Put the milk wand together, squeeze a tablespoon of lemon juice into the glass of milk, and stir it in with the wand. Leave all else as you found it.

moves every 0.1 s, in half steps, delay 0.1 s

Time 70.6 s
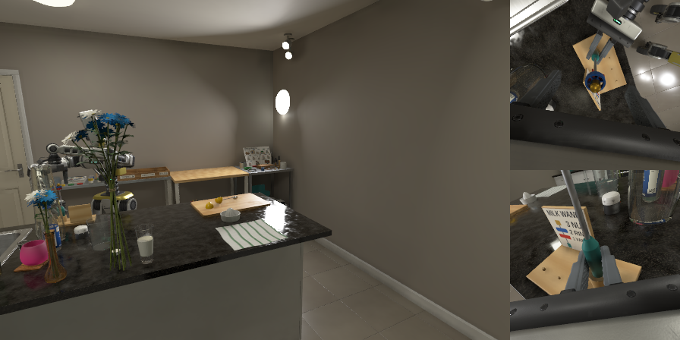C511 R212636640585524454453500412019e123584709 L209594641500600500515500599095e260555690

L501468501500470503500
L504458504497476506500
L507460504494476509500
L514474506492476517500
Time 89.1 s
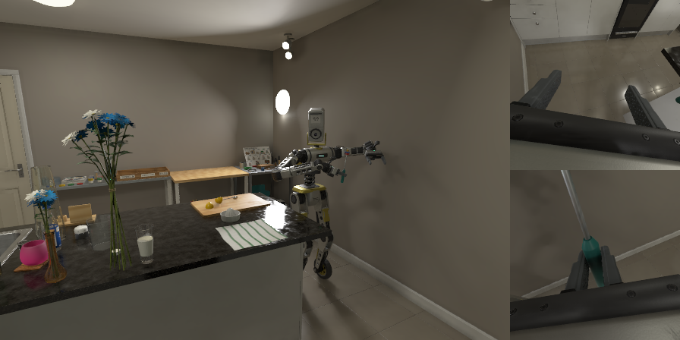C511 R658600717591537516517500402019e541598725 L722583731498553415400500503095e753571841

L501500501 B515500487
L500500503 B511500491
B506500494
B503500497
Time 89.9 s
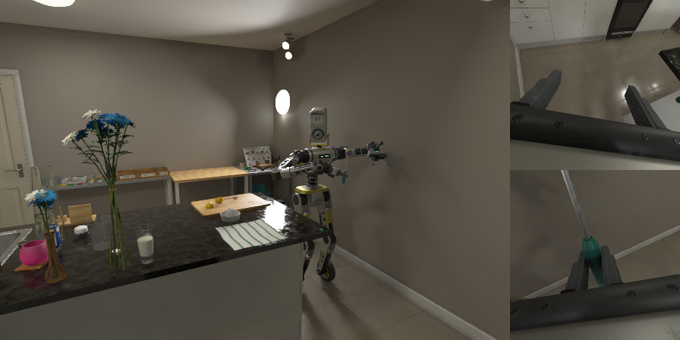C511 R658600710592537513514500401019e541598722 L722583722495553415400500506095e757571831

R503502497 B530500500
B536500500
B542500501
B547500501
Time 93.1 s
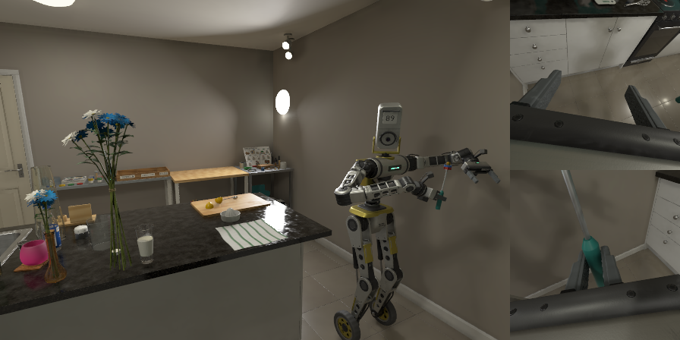C511 R730600571592537514516500401019e612598581 L793583584496553415400500505095e826571693

hold
B502500497
B506500493
B512500487
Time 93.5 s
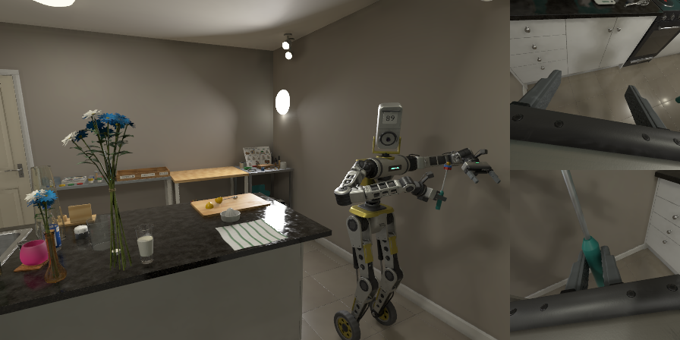C511 R729600570592537514515500401019e611598581 L793583582495553415400500506095e827571691

B517500482
B521499477
L499500499 B525499472
R499500499 B530499466
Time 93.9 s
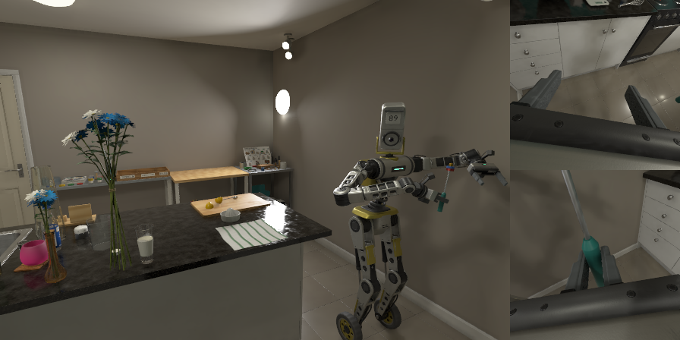C511 R725600559592537507508500400019e609598579 L790583568489553416401500513095e831571674

B534499462
B538499457
L499500499 B542498453
B546498449
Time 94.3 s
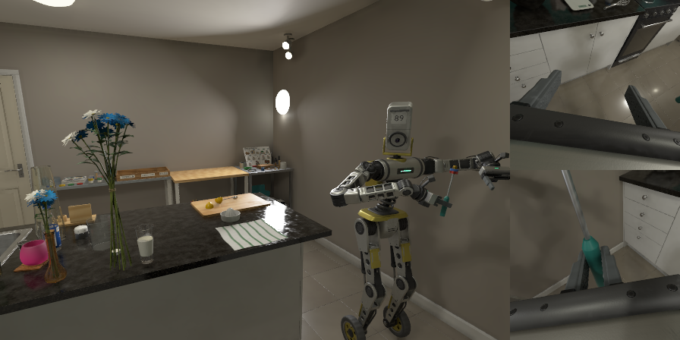C511 R718600544593537497497500400019e605598577 L783583545480553417403500524095e836571651

R499500499 B549498445
B553497440
B556496437
B559496434
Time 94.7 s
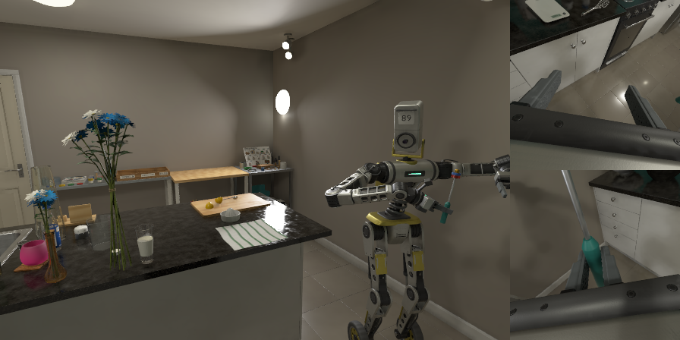C511 R703600522591537481479500402019e598598574 L767583511466553422408500540095e838571607

B561496431
L499500499 B564496428
B566496425
R497502500 B568495423
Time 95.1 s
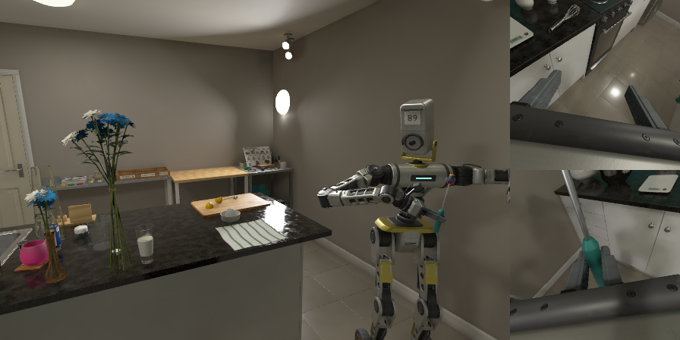C511 R676600495583537459456500410019e586598571 L735583469448553433421500561095e825571539

B570495422
B571495420
B572494419
B573494418
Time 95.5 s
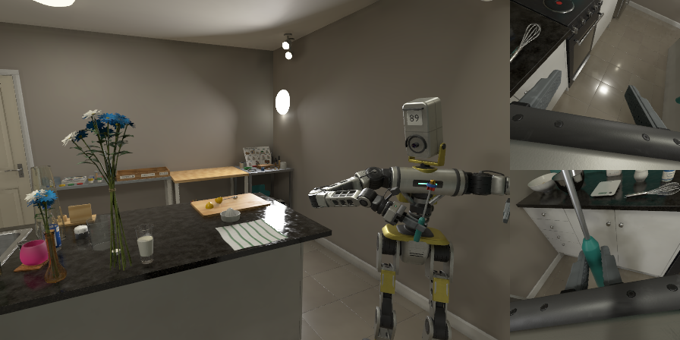C511 R647600478573537442438500422019e577598572 L700583440435553446436500577095e807571496

B574494417
B573495417
B573495418
B573494418
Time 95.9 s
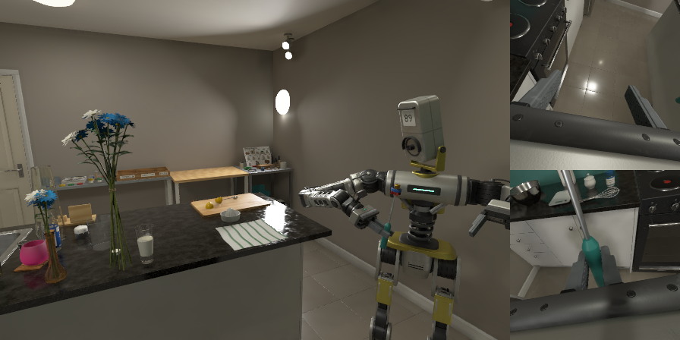C511 R610600466556537426420500440019e566598575 L651583416423553464458500591095e769571443

B572494419
B571495420
B570495421
B568495423
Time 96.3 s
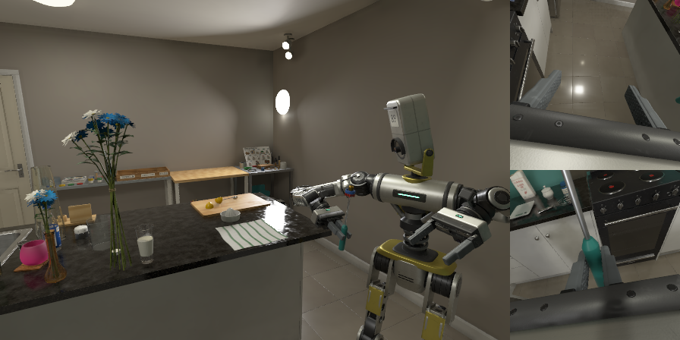C511 R567600465533537413406500465019e553598582 L592583405416553487484500599095e706571395

B566495425
B564496428
B562496431
B559497434
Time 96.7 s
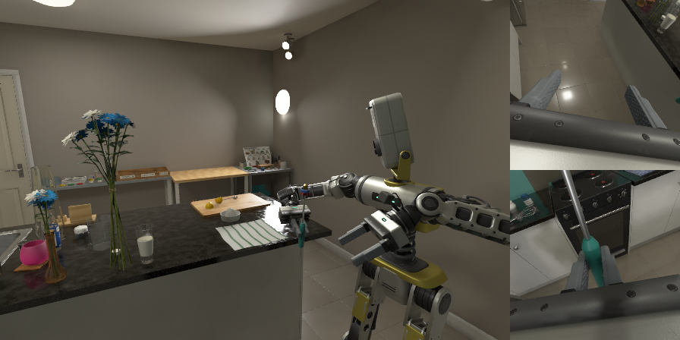C511 R537600471515537408401500484019e548598588 L550583407415553503504500600095e666571377

B556497437
B553497440
B549497444
R500498500 B546498449
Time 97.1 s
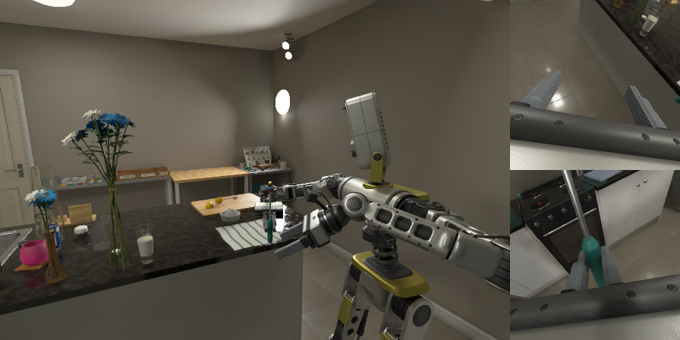C511 R507600484495537407400500505019e542598597 L506583419418553521525500597095e607571364

L503500500 B542498453
B538499457
B534499462
L503498500 B530499467
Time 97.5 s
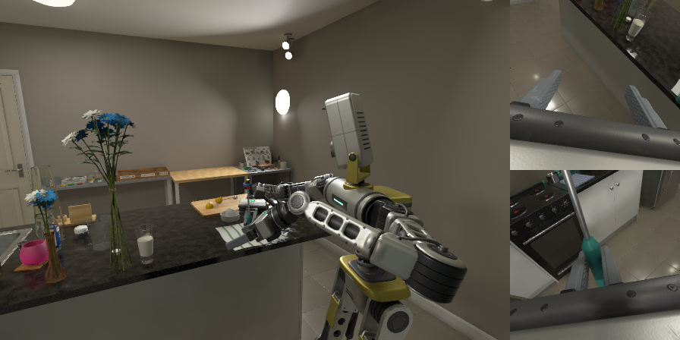C511 R491600494484537409401500517019e539598602 L483583430421553531537500593095e580571363

R501500499 B525499471
B521500476
B516500482
L503500497 B512500487
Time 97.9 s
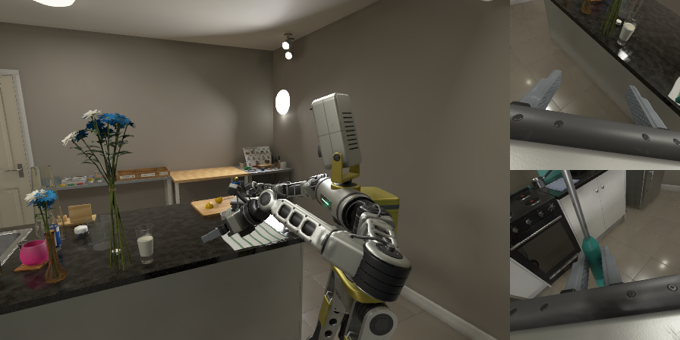C511 R481600502477537410403500525019e538598606 L468583439424553537544500590095e556571364

R501498499 B507500492
L501498499 B502500496
R501500499 B500500495
B500500488
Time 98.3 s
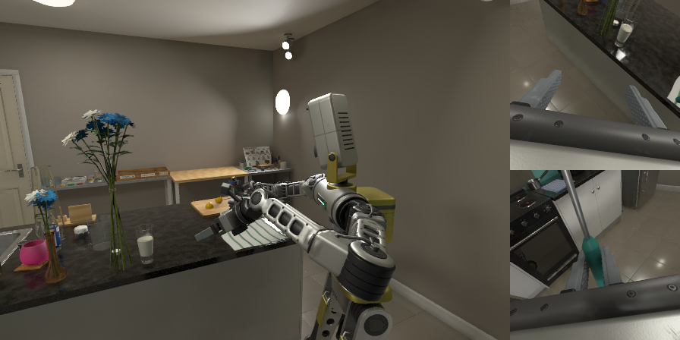C511 R479600504475537411404500527019e538598607 L464583441425553539546500589095e550571365

B500500479
B500500470
L500500503 B501500463
R500498503 B501500455
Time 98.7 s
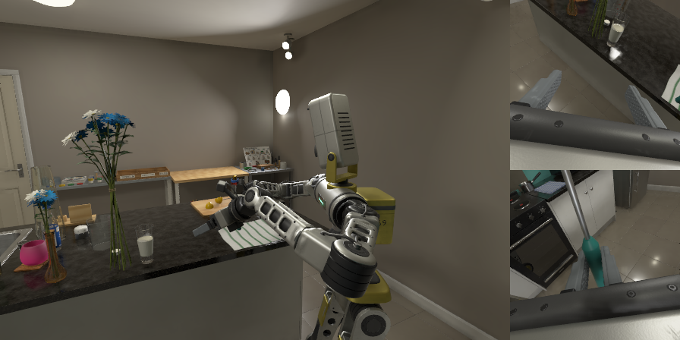C511 R481600512468537413406500534019e545598610 L461583450428553545553500585095e543571368

B500500448
B500500442
L501500501 B500500437
B501500432
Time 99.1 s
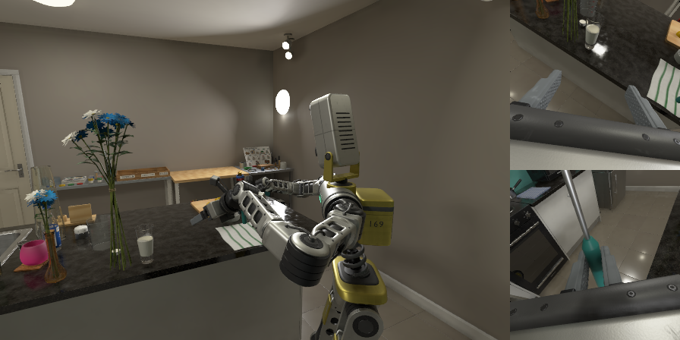C511 R486600530454537419413500549019e564598615 L456583472436553556566500575095e524571376

B501500428
R501500501 B501500424
L501498501 B500500421
B500500420
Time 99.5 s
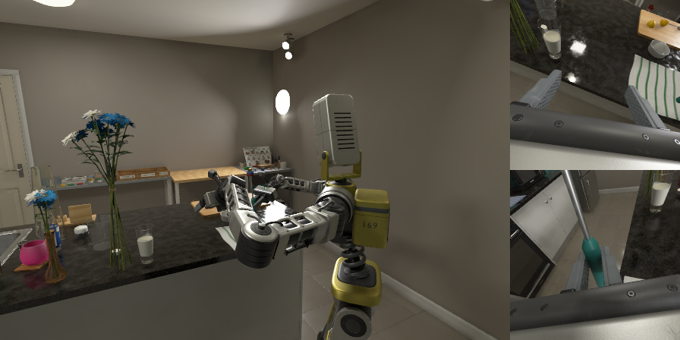C511 R497600552437537432426500568019e592598617 L455583503450553569581500558095e500571393

B500500419
B501500419
B501500420
B500500422
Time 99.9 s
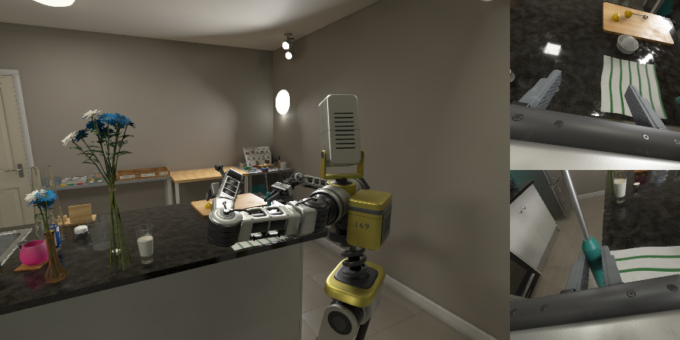C511 R515600573422537449445500584019e623598612 L462583535469553579593500536095e478571418

B500500425
B500500429
B501500433
B501500438
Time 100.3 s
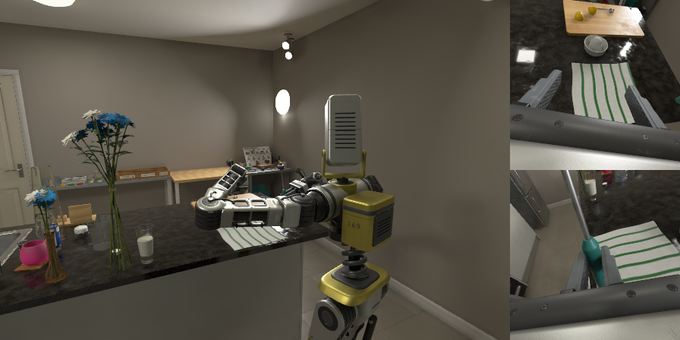C511 R536600587413537468466500594019e650598601 L476583563488553584599500514095e465571446

B500500444
R499500499 L499500499 B500500450
B500500457
B500500465
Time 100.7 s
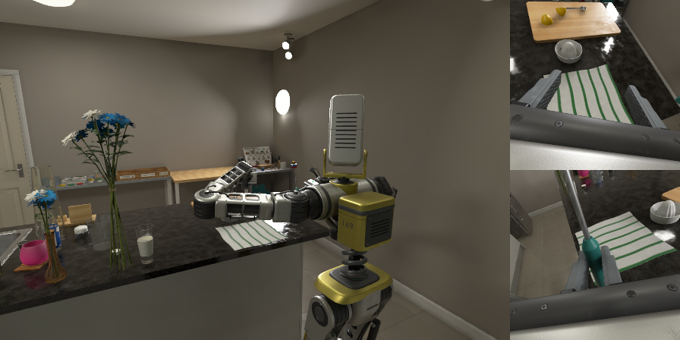C511 R554600595408537485484500599019e672598586 L490583582503553585600500496095e458571472

L499500499 B500500473
B501500481
R497500500 B500500489
L499500499
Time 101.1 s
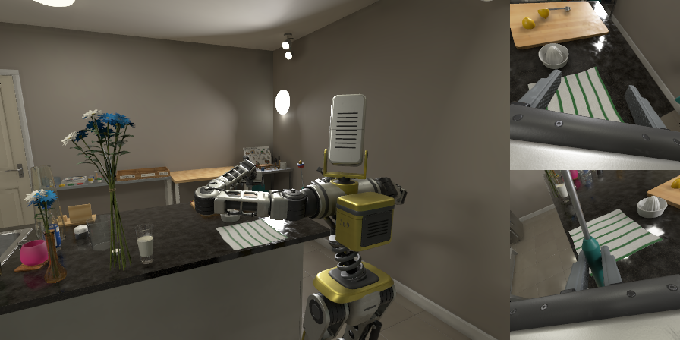C511 R560600597408537490490500599019e677598581 L496583587508553584600500490095e457571479

hold
L499500499
hold
hold
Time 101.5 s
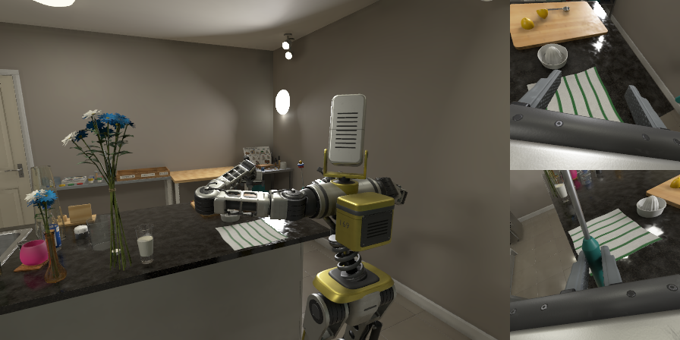C511 R560600597408537490490500599019e677598580 L496583587509553584599500490095e457571480

hold
L483500497500492500500
L462502496500482500500
L443502492499472499500
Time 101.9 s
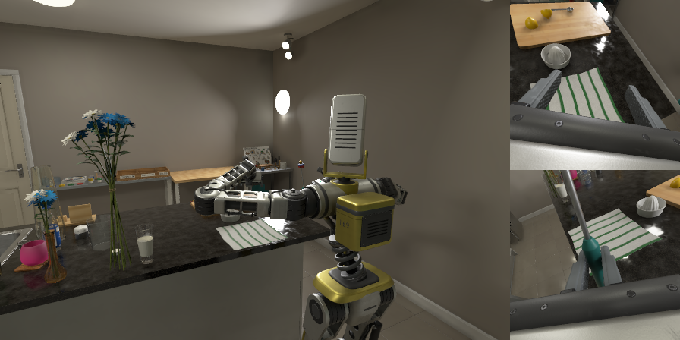C511 R560600597408537490490500599019e677598580 L493583587505553585600500494095e457571479

L432504489499466499500
L428504488500464500500
L426506486500464500500
L429508483499464499500
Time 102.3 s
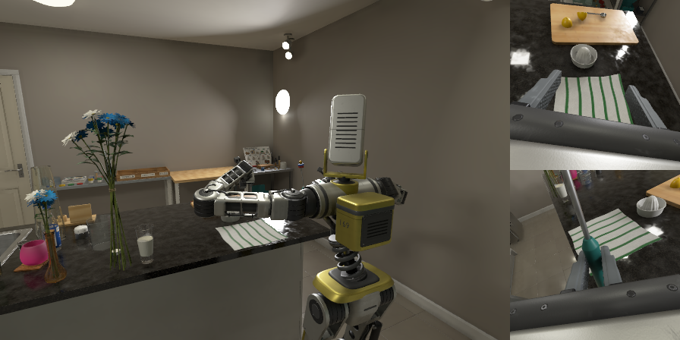C511 R560600597408537490490500599019e677598580 L476584584481553583597500523095e457572475

L431508479499464499500
L432508475499464499500
L435512472499464499500
L438514469500464500500
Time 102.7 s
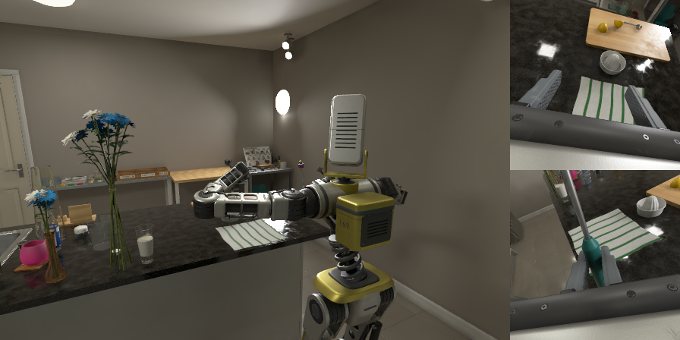C511 R560600597408537490490500599019e677598580 L463586579463554575589498545095e457573473

L440514466499464501500
L443516464497464500500e501498493
L445518462499464499500e501494490
L447516459500464500500e500502492
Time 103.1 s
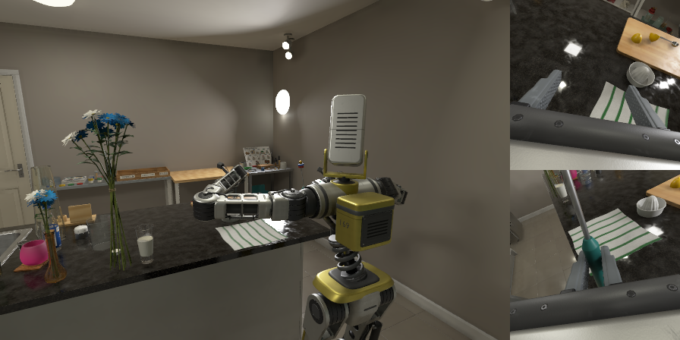C511 R560600597408537490490500599019e677598580 L450589571444555562573499568095e457573471

L450518456499464499500e500506492
L452520452499464499500e500506492
L455520449500464500500e501506490
L456520451500464500500e501502493
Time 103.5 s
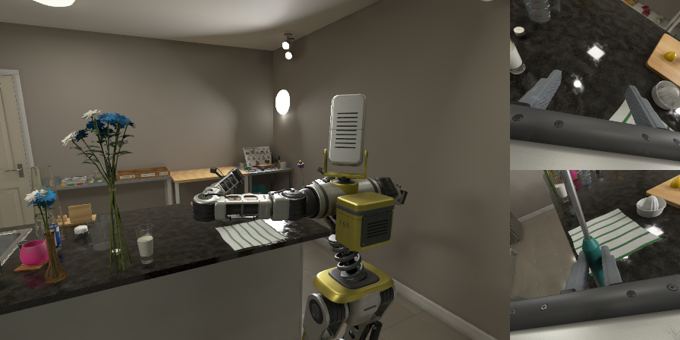C511 R560600597408537490490500599019e677598580 L439593561430556544552498585095e458574469

L455522452499464499500
L453520454499464499500
L452520458497464500500
L450518459497464500500
